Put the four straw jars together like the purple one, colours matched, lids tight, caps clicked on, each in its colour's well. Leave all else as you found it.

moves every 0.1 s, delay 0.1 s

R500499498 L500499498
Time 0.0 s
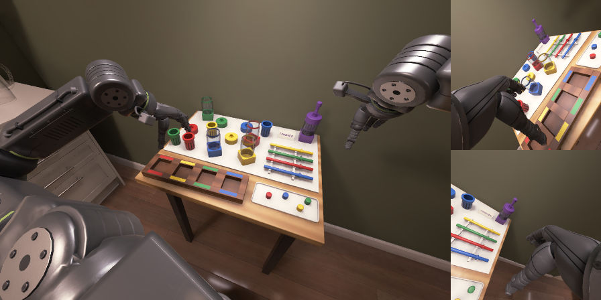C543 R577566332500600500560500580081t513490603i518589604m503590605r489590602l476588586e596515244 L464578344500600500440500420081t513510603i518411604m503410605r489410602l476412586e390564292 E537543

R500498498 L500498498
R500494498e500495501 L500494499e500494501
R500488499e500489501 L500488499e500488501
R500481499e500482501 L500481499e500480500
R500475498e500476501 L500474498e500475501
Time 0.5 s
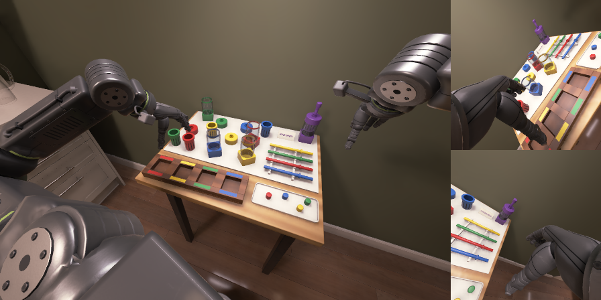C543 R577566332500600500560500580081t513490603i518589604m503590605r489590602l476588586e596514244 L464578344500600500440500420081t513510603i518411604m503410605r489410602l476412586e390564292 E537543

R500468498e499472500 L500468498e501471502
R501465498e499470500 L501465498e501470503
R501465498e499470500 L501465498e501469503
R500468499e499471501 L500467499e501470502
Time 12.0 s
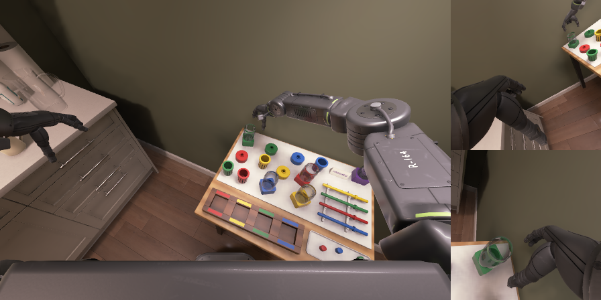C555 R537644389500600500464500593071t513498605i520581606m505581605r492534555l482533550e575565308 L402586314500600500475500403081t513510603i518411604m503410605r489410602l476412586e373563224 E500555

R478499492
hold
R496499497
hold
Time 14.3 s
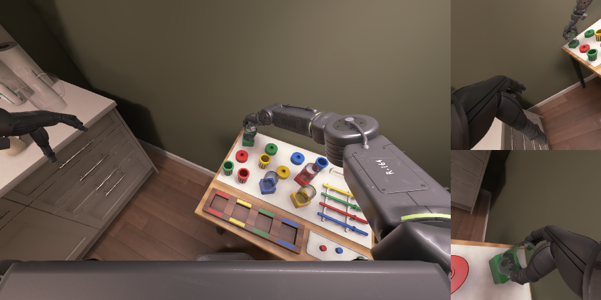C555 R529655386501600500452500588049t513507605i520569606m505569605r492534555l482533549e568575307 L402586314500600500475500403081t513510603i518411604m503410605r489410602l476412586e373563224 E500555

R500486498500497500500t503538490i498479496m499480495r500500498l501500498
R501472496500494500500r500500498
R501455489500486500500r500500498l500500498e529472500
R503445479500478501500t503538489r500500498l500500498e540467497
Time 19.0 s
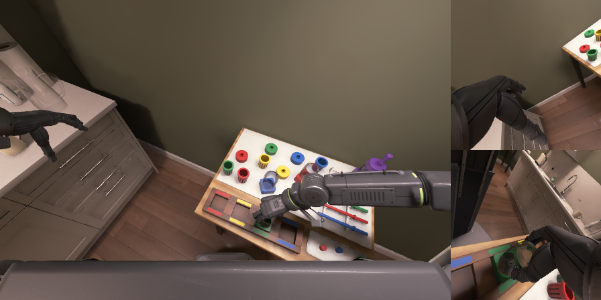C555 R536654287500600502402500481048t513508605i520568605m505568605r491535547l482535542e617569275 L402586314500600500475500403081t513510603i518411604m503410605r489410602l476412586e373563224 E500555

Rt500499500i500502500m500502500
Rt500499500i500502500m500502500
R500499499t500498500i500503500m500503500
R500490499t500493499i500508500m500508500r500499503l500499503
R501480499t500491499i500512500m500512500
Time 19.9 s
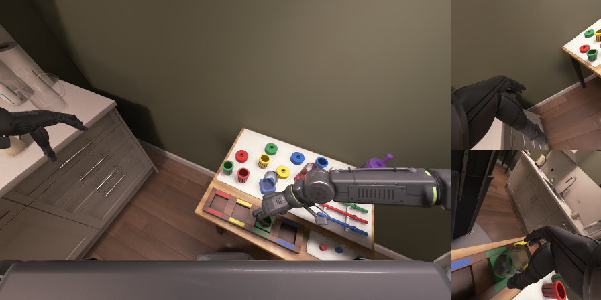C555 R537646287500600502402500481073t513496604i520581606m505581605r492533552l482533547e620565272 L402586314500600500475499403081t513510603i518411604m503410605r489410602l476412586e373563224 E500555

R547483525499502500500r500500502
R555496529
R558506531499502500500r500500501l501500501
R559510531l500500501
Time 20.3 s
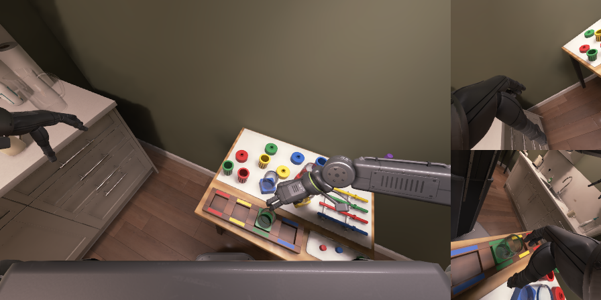C555 R549639294500600501402500482071t513497605i520581606m505581605r492533555l482533548e624560263 L402586314500600500475500403081t513510603i518411604m503410605r489410602l476412586e373563224 E500555

R559511531500502500500l500500501
R556510530l500500501
R548509525e499499503
R537507520500501499500l501500501
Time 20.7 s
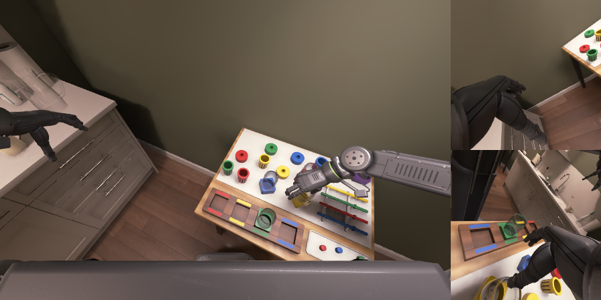C555 R564642303499600500401499484071t513497604i520581606m505581605r492534555l482533549e626560260 L402586314500600500475500403081t513510603i518411604m503410605r489410602l476412586e373563224 E500555

R523504512
R512502506
hold
hold
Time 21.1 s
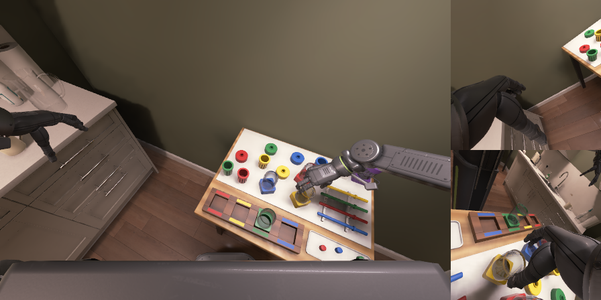C555 R575644309500600500401499485071t513497604i520581606m505581605r492534555l482533549e625559261 L402586314500600500475499403081t513510603i518411604m503410605r489410602l476412586e373563224 E500555

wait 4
R500500500
hold
hold
R500500499
hold
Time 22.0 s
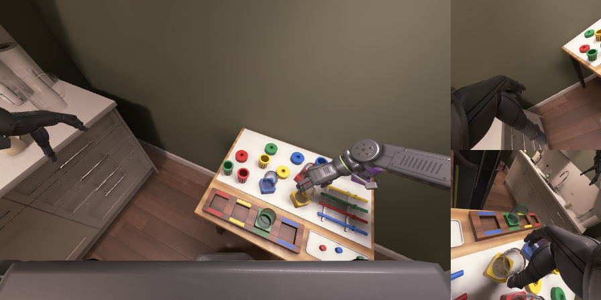C555 R576644310500600500401500485071t513497604i520581606m505581605r492534555l482533550e625559261 L402586314500600500475499403081t513510603i518411604m503410605r489410602l476412586e373563224 E500555

hold
R500508498t500505500i499496500m500495500
R499517498500500501500
R499523498t500505500i500496500
R499525499t500505500i500496500m500495500
R500521499t500505500i500496500m500495500
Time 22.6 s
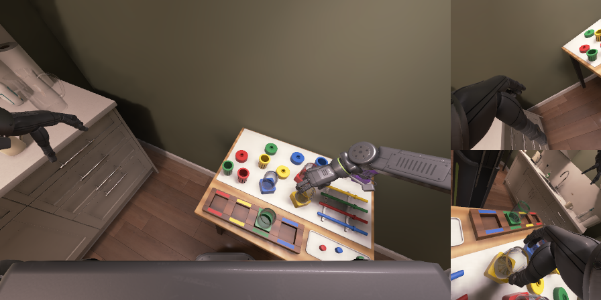C555 R576648310500600500401499485063t513502605i520577606m505576605r492534555l482533550e624561263 L402586314500600500475500403081t513510603i518411604m503410605r489410602l476412586e373563224 E500555

R500517499t500505500i500496500m500495500
R500511498t500505500i500496500m500495500
Rt500504500i500496500m500495500
Rt500499500i500496500m500499500
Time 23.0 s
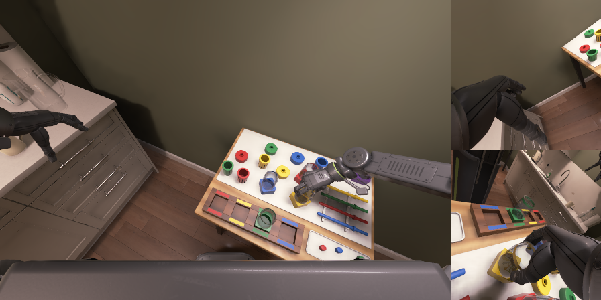C555 R576654309499600500401499485054t513506605i520573606m505572605r492534555l482533550e623564265 L402586314500600500475499403081t513510603i518411604m503410605r489410602l476412586e373563224 E500555

Ri500496500
Rt500506500i500498500m500497499
Rt501522497i499492499m500490498r500500498l500500499
Rt502536492i499486498m500484496l500500498
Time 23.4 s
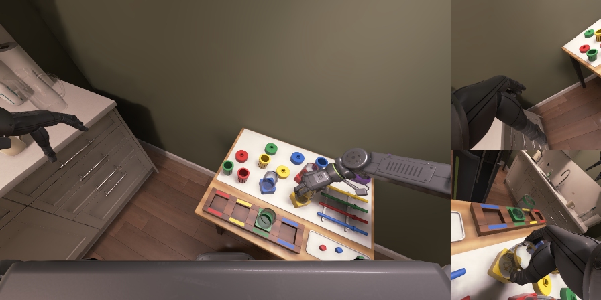C555 R576655309499600500401499485051t513507605i520570606m505570605r492534555l482533550e623564265 L402586314500600500475500403081t513510603i518411604m503410605r489410602l476412586e373563224 E500555

Rt503539489i499483497m500481495r500500497
Rt503539489i498481497m499479495l501500498
Ri498480496m499479494r500500498l501500498
R500498499r500500498
R500487499500499500500t503538488r500500498l500500498
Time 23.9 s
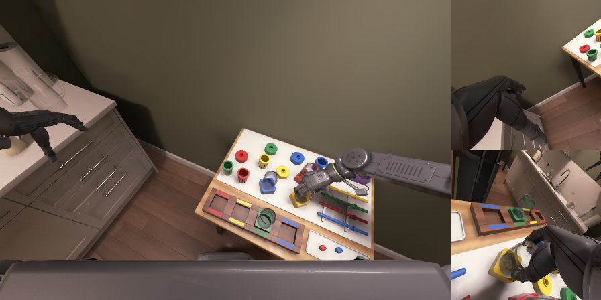C555 R576655309499600500401499485047t513509605i520569605m504569605r492534552l483533547e623564265 L402586314500600500475499403081t513510603i518411604m503410605r489410602l476412586e373563224 E500555

R499473499500497500500
R493456498500493500500t503539488i498482497r500500498l500500498
R484445496500489500500
R471443492500485500500
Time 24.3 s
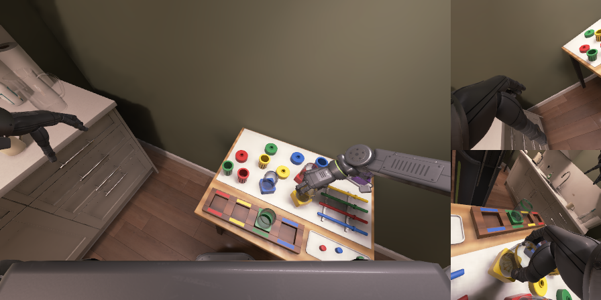C555 R575649309499600500402499483047t513509605i520569605m504569605r492533550l482533545e624562263 L402586314500600500475499403081t513510603i518411604m503410605r489410602l476412586e373563224 E500555

R458447489500482500500i499481497r500501498l500501499e498487509
R447456487500480500500e493489521
R440465486500478500500
R436471485500477500500 L500500499
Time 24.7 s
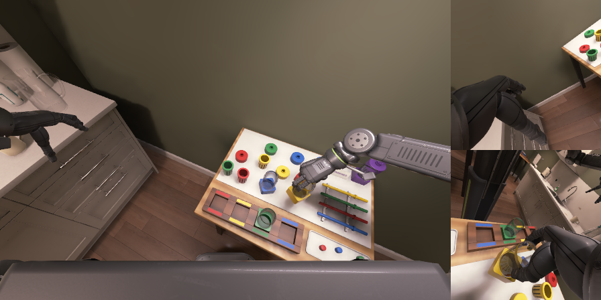C555 R566634308499600500405500468047t513509605i520569605m504569605r492534549l482534544e624557264 L402586314500600500475500403081t513510603i518411604m503410605r489410602l476412586e373563224 E500555

R434473484499477500500
R433474483500477501500
R433476483500477501500e465496552
R432483483500477501500e457497555
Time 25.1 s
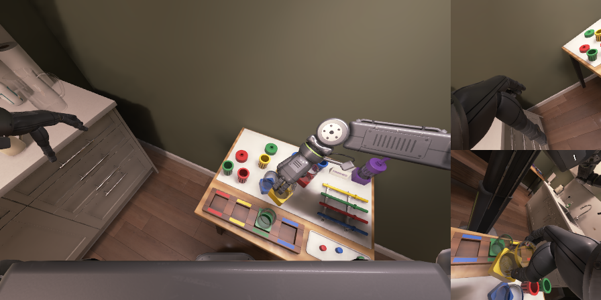C555 R544623302500600500417500444047t513509605i520569605m504569605r492534548l482534543e618556276 L402586314500600500475499403081t513510603i518411604m503410605r489410602l476412586e373563224 E500555

R433493483500477501500e448501556
R440513485499478501500e446511550
R451533487500479501500
R467551491500481501500
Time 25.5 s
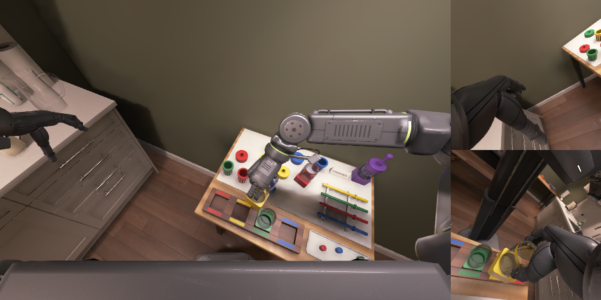C555 R524620298500600500434500425047t513509605i520569605m504569605r492534548l482534543e604556293 L402586314500600500475499403081t513510603i518411604m503410605r489410602l476412586e373563224 E500555

R481561493500484501500
R492558496500488501500e473534509
R498548497500492500500e481525505
R501531498501496500500
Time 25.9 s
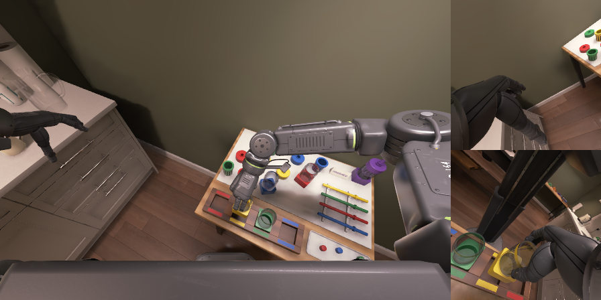C555 R515637295500600499449499414047t513509605i520569605m504569605r492534548l482534543e591567301 L402586314500600500475499403081t513510603i518411604m503410605r489410602l476412586e373563224 E500555

hold
hold
hold
hold
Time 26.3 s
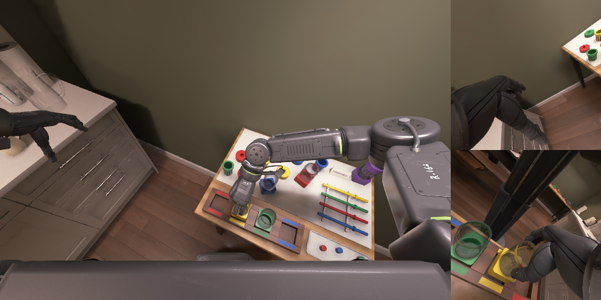C555 R515645295500600499452499412047t513509605i520569605m504569605r492534548l482534543e589570301 L402586314500600500475500403081t513510603i518411604m503410605r489410602l476412586e373563224 E500555

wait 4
Rt502538488i498481497m501480495r500501499l500501499
hold
hold
R502503499
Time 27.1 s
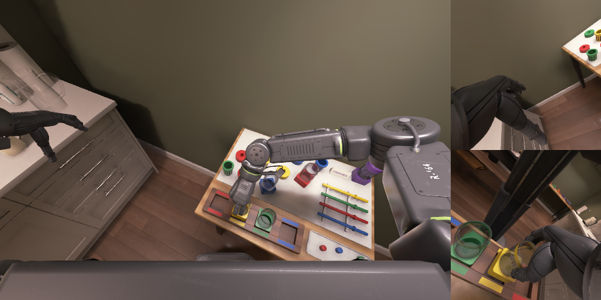C555 R515645295500600500452499412047t513509605i520569605m506570605r492535547l482535543e589570301 L402586314500600500475500403081t513510603i518411604m503410605r489410602l476412586e373563224 E500555

R503507499
R503513499
R502518499
R501521499
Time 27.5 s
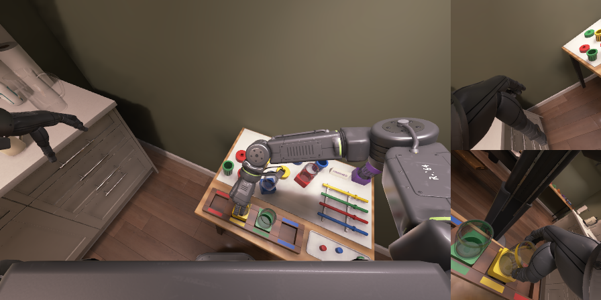C555 R515647295500600499452499412047t512510605i521569605m506570605r492535547l482535542e588571301 L402586314500600500475500403081t513510603i518411604m503410605r489410602l476412586e373563224 E500555

R501520499
R501515499
hold
hold
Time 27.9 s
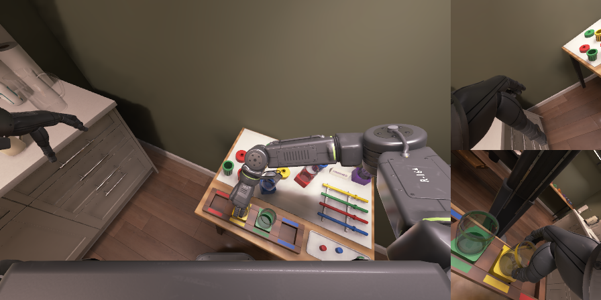C555 R515653295500600499452499412047t512510605i521569605m506570605r492535547l482535542e587575300 L402586314500600500475500403081t513510603i518411604m503410605r489410602l476412586e373563224 E500555

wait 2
Rt502520497i498490499m500489498
R501500499501499500500t501500500i500500501m500499500
R501500499501500500500t500499500i500501500m500501500
Rt500499500i500502500m500502500
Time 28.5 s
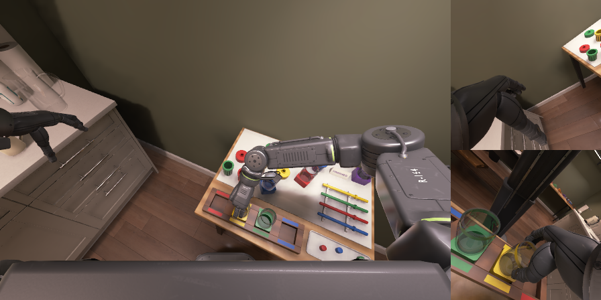C555 R515654295500600500452499412049t513508605i520569606m506570605r492535547l482535542e587575300 L402586314500600500475500403081t513510603i518411604m503410605r489410602l476412586e373563224 E500555

Rt500499500i500502500m500502500
R501498499500500500500t500498500i500503500m500503500
R501488499t500492500i500508500m500508500r500499503l500499503
R501476500t500489500i500512500m500512500
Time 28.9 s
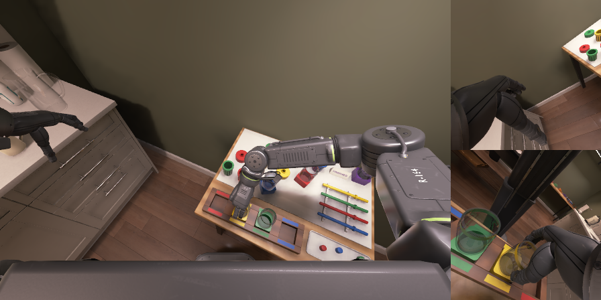C555 R515654295500600500452500412055t513506605i521573606m506573606r492535547l482535542e587575300 L402586314500600500475499403081t513510603i518411604m503410605r489410602l476412586e373563224 E500555

R504461502500501500500t500492500i499508500m499508500r500499506l500498505e511477502
R508452506t500497500i499502500m499503500l500499502e515470501
R521454517500502500500m499499500r500499503
R534465529r500500503l501500503
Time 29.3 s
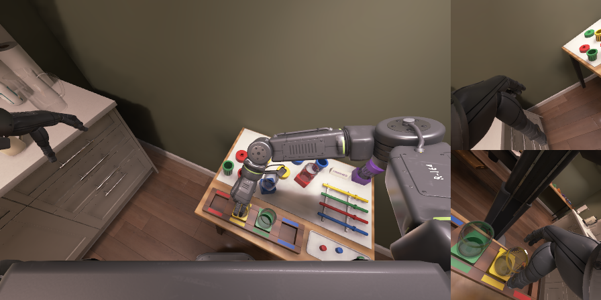C555 R517642297500600500451500413073t513497605i520581606m505582606r492534553l482533547e590570301 L402586314500600500475500403081t513510603i518411604m503410605r489410602l476412586e373563224 E500555

R545485539500502500500l500500501
R550502545500502500500l501500503
R553515547500502500500e511501492
R552520547500502500500l500500501e503499498
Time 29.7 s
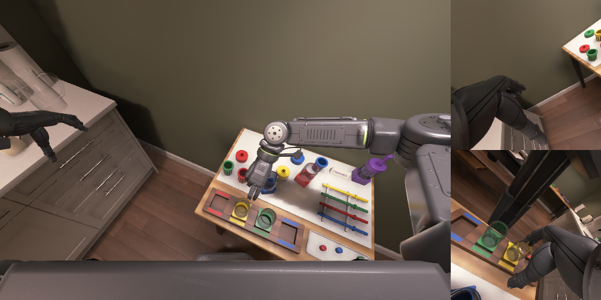C555 R529637309500600500449500414072t513497605i520581606m505582606r492534555l482533549e597564297 L402586314500600500475500403081t513510603i518411604m503410605r489410602l476412586e373563224 E500555

R546519541l500500501e498498502
R537516532e495495505
R524510520
R513506510
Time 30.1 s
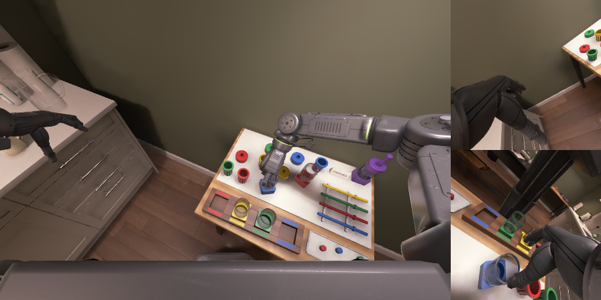C555 R543643321499600500448499415072t513497605i520581606m505582606r492534555l482533550e598564297 L402586314500600500475499403081t513510603i518411604m503410605r489410602l476412586e373563224 E500555

hold
hold
hold
hold
R501508499t500504500i500498500m500496500
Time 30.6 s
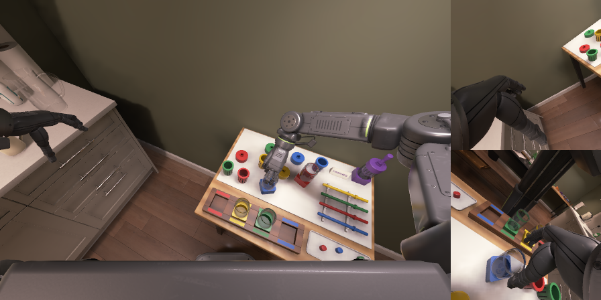C555 R545644323500600500448500415072t513497605i520581606m505582606r492534555l482533550e597563297 L402586314500600500475500403081t513510603i518411604m503410605r489410602l476412586e373563224 E500555

R500517499500500499500
R500524499t500504500i500498500m500496500
R500525499t500504500i500498500m500495500
R501522499t500504500
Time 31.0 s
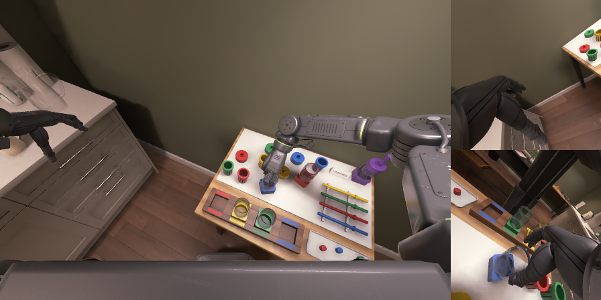C555 R545648323500600500448500415065t513501605i520579606m505578606r492534555l482533550e596566298 L402586314500600500475500403081t513510603i518411604m503410605r489410602l476412586e373563224 E500555

R501517498t500504500i500498500m500495500
R501511498t500504500m500495500
Rt500504500i500498500m500495500
R501502499t500504500m500495500
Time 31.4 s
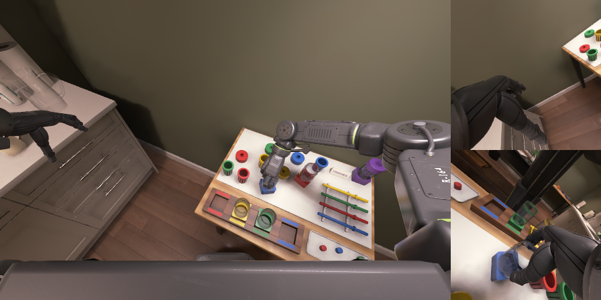C555 R545654323501600500448500414056t513505605i520577606m505572606r492534555l482533550e594570298 L402586314500600500475500403081t513510603i518411604m503410605r489410602l476412586e373563224 E500555

Rt500499500i500498500m500495500
Rm500500499
Ri500498500
hold
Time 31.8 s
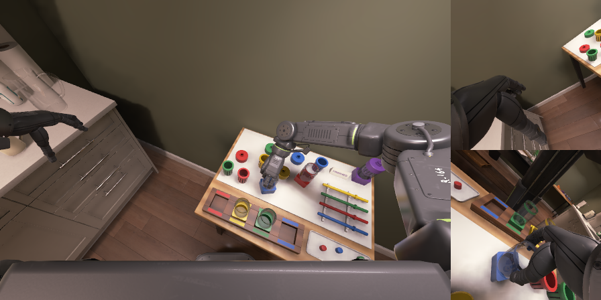C555 R545655323501600500448500415055t513505605i520574606m505570605r492534555l482533550e594570298 L402586314500600500475500403081t513510603i518411604m503410605r489410602l476412586e373563224 E500555

Ri500498499
hold
Ri500497500
Ri500495500
Ri500495500
Ri500495500
Rt500507500i500498500m500497500
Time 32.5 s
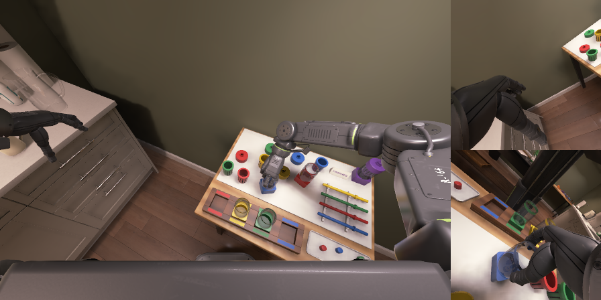C555 R545655323501600500448500415053t513504605i520569605m505570605r492534555l482533550e594570298 L402586314500600500475500403081t513510603i518411604m503410605r489410602l476412586e373563224 E500555

Rt501523497i499491499m500490498r500500498l500500498
Rt502537492i499485497m500484496
Rt503537491i499482497m500483496r500500497l501500498
Rt503538490i498479496m500480495l501500498
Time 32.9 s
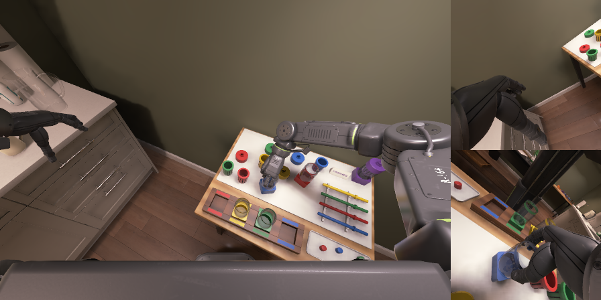C555 R545655323501600500448500415048t513508604i520569605m505569605r492534554l482533549e594570298 L402586314500600500475499403081t513510603i518411604m503410605r489410602l476412586e373563224 E500555

Ri498478496r500500498
R501497499t503538489r500500498l500500498
R501486499500501500500i498480496r500500498l500500498
R501471499500503500500e510482498
R501452496500506500500t504539489r500500498l500500498e519471494
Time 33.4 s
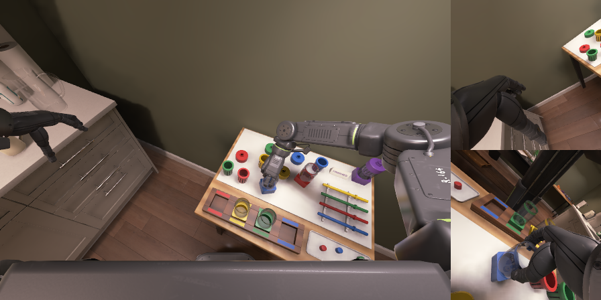C555 R545654323501600500448500415047t513508605i521567605m505568605r492534551l482533546e594570298 L402586314500600500475500403081t513510603i518411604m503410605r489410602l476412586e373563224 E500555

R502438492500509500500e526465488
R506432481500511501500e535464478
R509434468499513501500r499501498l500501499e542465467
R514445452499512501500e545472458
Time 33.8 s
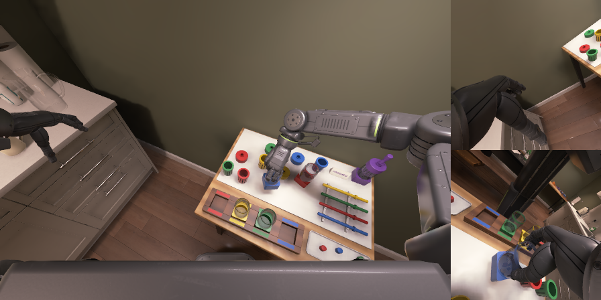C555 R545638321501600501441501419047t513508605i520567605m505568605r492533549l482533544e602560294 L402586314500600499475499403081t513510603i518411604m503410605r489410602l476412586e373563223 E500555

R517459440499511500500e545478451
R519474430499511500500
R520488426499511500500r500501499l500501499
R519504426499513500500
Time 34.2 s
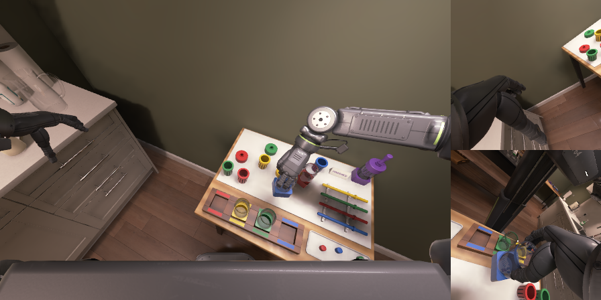C555 R550623306501600501432501427047t513508605i520567605m505568605r491534548l482534544e616552280 L402586314500600500475499403081t513510603i518411604m503410605r489410602l476412586e373563224 E500555

R518520429499514500500
R515539441499514500500
R511552455499514501500
R507556472499514501500
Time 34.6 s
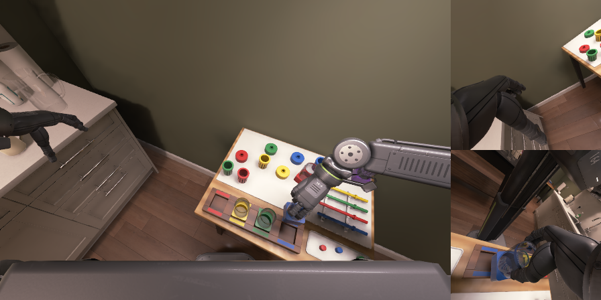C555 R555626287501600501423501436047t513508605i520567605m505568605r492535547l482535543e626554261 L402586314500600500475500403081t513510603i518411604m503410605r489410602l476412586e373563224 E500555

R504550485499513500500
R502534493500510500500
hold
hold
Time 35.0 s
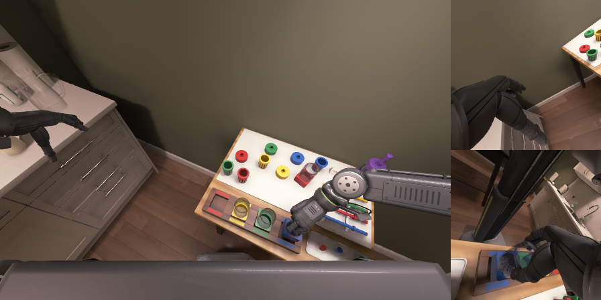C555 R557642278500600499415500448047t513508605i520567605m505568605r492535547l482535543e626559258 L402586314500600500475499403081t513510603i518411604m503410605r489410602l476412586e373563224 E500555

hold
hold
hold
R500504499
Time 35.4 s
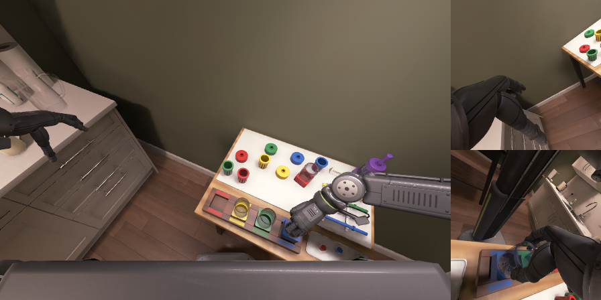C555 R557645278500600500413500451047t513508605i520567605m505568605r492535547l482535543e626559258 L402586314500600500475500403081t513510603i518411604m503410605r489410602l476412586e373563224 E500555

R499508499501500500500
R499514498
R499518498
R499521498
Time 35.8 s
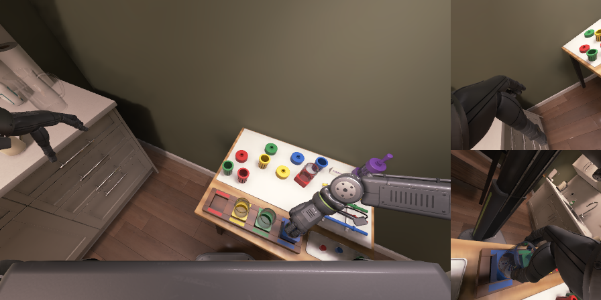C555 R557647278500600500413500451047t513508605i520567605m505568605r492535547l482535543e626560259 L402586314500600500475499403081t513510603i518411604m503410605r489410602l476412586e373563224 E500555

R500520499
R500515499
hold
hold
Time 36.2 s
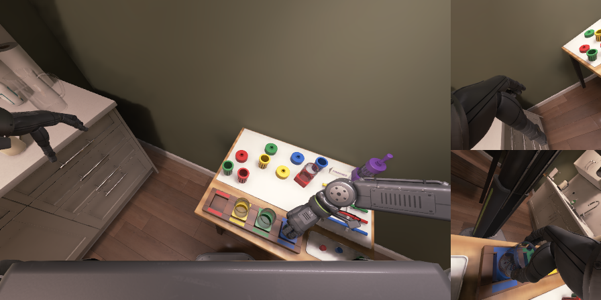C555 R557653277500600500413500451047t513508605i520567605m505568605r492535547l482535543e624562262 L402586314500600500475500403081t513510603i518411604m503410605r489410602l476412586e373563224 E500555

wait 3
Rt503530493i498484497m500485496r500501500
R501500499500499500500t501511499i499495499m500495499
Rt500499500i500501500m500501500r500499500
R501500499500500500500t500499500i500501500r500499500
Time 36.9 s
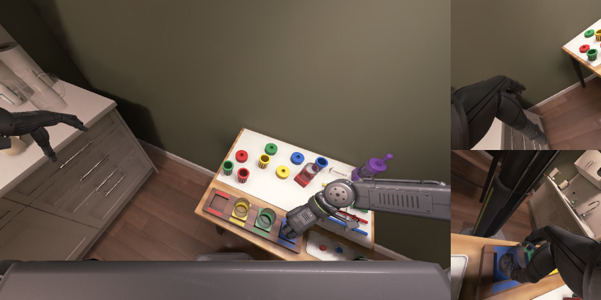C555 R557654278500600501413500451049t513507605i520568605m505568605r492536547l482535543e624563262 L402586314500600500475499403081t513510603i518411604m503410605r489410602l476412586e373563224 E500555

R500500499500500500500t500499500i500502500m500502500
R500498499t500499500i500502500m500502500
R500489499t500495499i500506500m500506500r500500501l500499501
R501477500500501500500t500491499i500510500m500511500r500500503
R502463502500503500500t499492500i500510500m500511500r500501504l500498504
